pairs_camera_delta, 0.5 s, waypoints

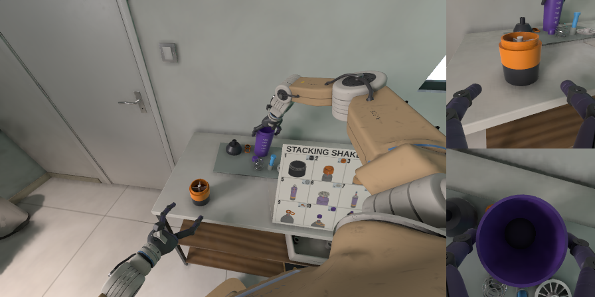R 222 -77 789, -4 43 90, 100 -6 7, 107, tips 0 -62 146, 0 61 147. L -138 235 548, 40 -37 84, 91 26 -32, 104, tips 0 61 146, 0 -60 147. Base. Head -33 39. Camera 576, 0 -78 -63

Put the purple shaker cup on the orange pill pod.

R: position x=+0 y=+1 z=+0 grip=-35 thumb thumb_x=+0 thumb_y=+14 thumb_z=+0 index index_x=+0 index_y=-13 index_z=+0 | L: position x=+0 y=+0 z=+0 grip=+1 thumb thumb_x=+0 thumb_y=+0 thumb_z=+0 index index_x=+0 index_y=+0 index_z=+0
